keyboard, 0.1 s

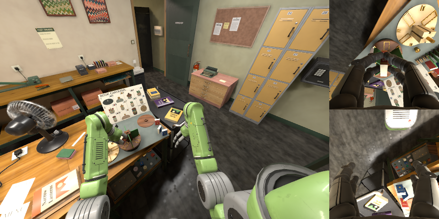R 137 592 397, 0 100 0, -97 0 -24, 126, tips 18 -74 147, 18 74 147, -18 74 147, -18 -74 147. L -271 578 397, 4 95 31, -97 -4 25, 0, tips 19 4 146, 18 -8 146, -18 -15 146, -18 15 146. Base. Head -14 40. Camera 803, 0 64 77, 100 0 0

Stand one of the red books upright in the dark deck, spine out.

L> a3 f13 w5 k2 thumb 0 1 -1
